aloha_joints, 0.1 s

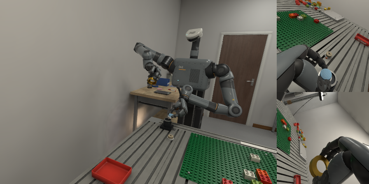R joints 123 96 -117 132 -147 7 -138, 525 -96 296, 71 19 -67, 21 86 47, 49, tips 17 14 124, 27 80 125, 6 78 124, -14 43 56. L joints 9 29 -59 128 -26 -90 145, 468 37 85, 58 -52 -63, -50 -84 23, 13, tips 17 -26 124, 25 -66 125, 6 -45 64, -14 -43 57. Torso joints 775. Base. Camera 1311 360 426, -79 -56 -23, -59 81 6
[0.155, 0.503, -1.026, 2.237, -0.447, -1.573, 2.523, 0.14, 0.017, -0.026, 0.124, 0.025, -0.066, 0.125, 0.006, -0.045, 0.064, -0.014, -0.043, 0.057, 2.151, 1.679, -2.037, 2.310, -2.566, 0.121, -2.412, 0.51, 0.017, 0.014, 0.124, 0.027, 0.080, 0.125, 0.006, 0.078, 0.124, -0.014, 0.043, 0.056, 0.775, 0.000, 0.000, 0.000]

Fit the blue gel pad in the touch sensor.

[0.166, 0.502, -1.011, 2.204, -0.418, -1.510, 2.559, 0.00, 0.018, -0.035, 0.122, 0.024, -0.057, 0.123, 0.006, -0.045, 0.064, -0.013, -0.043, 0.056, 2.156, 1.679, -2.042, 2.310, -2.563, 0.120, -2.415, 0.35, 0.018, 0.035, 0.120, 0.026, 0.068, 0.124, 0.006, 0.069, 0.122, -0.013, 0.043, 0.056, 0.775, 0.000, 0.000, 0.000]
